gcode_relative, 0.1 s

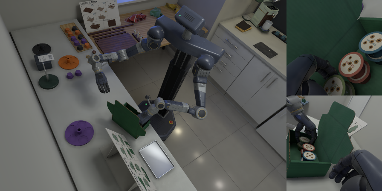R 529 -261 154, -2 42 -91, 55 76 34, 24, tips 15 27 124, 21 67 125, 5 66 125, -13 67 122, -28 69 109. L 549 58 58, 13 -5 -99, -93 34 -14, 39, tips 15 -17 124, 24 -72 125, 7 -71 125, -10 -43 56, -22 -42 51. Base. Camera 1215 357 1334, -56 -26 -79, -60 78 16

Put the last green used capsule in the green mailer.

T1 G91 G1 X0.0 Y0.0 Z0.0 A0.0 B0.0 C0.0 S23.6
T2 G91 G1 X0.4 Y0.2 Z0.2 A0.0 B0.0 C0.0 S39.3
T2 M100 (thumb) 0.0 4.1 0.5
T2 M100 (index) 0.0 -2.1 0.4
T2 M100 (middle) 0.0 -2.1 0.5
